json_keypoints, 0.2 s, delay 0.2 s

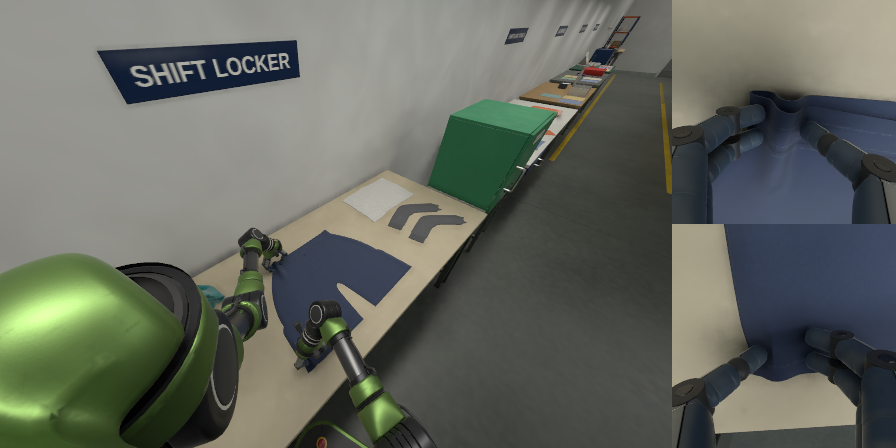R 305 234 817, 1 0 -100, 94 -34 0, 32, tips 0 -23 143, 12 26 145, -12 26 145. L 563 587 817, 0 1 -100, 94 -34 -1, 30, tips 0 22 143, 12 -24 145, -12 -25 145. Base. Head 27 42. Camera 108 41 1675, 66 34 -67, 45 -89 0
{"right": {"points": [304.4, 233.6, 936.9, 280.3, 242.6, 816.8, 329.7, 225.0, 817.1], "thumb": [0.0, -23.2, 143.1], "index": [11.5, 26.4, 145.3], "middle": [-11.5, 26.2, 145.3]}, "left": {"points": [563.7, 586.3, 937.1, 586.7, 578.6, 817.0, 539.8, 595.3, 817.3], "thumb": [0.0, 22.2, 143.1], "index": [11.5, -24.3, 144.7], "middle": [-11.5, -24.9, 144.8]}, "base": [0.0, 0.0, 0.000], "head": [0.471, 0.734]}

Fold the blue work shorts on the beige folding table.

{"right": {"points": [304.1, 232.9, 933.3, 279.9, 241.7, 813.3, 328.3, 224.4, 813.2], "thumb": [0.0, -24.4, 144.9], "index": [11.5, 24.0, 146.2], "middle": [-11.5, 23.7, 146.2]}, "left": {"points": [563.6, 586.9, 934.7, 587.0, 579.0, 814.6, 539.6, 595.9, 814.8], "thumb": [0.0, 23.9, 144.4], "index": [11.5, -23.7, 145.8], "middle": [-11.5, -23.5, 145.9]}, "head": [0.470, 0.734]}
